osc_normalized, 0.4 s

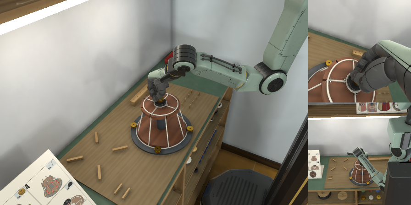R 488 217 202, 2 0 -100, 90 -44 2, 0, tips 35 56 142, 30 70 148, 8 75 148, -13 50 70. Base. Camera 105 840 779, 42 -65 -63, -86 -51 -5

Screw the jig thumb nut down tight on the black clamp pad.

[0.000, 0.000, 0.000, 0.000, 0.000, 0.000, 0.06, -0.070, -0.149, 0.005, 0.006, 0.064, 0.005, 0.002, 0.052, 0.006, 0.000, -0.004, 0.038, 0.000, 0.000, 0.000]
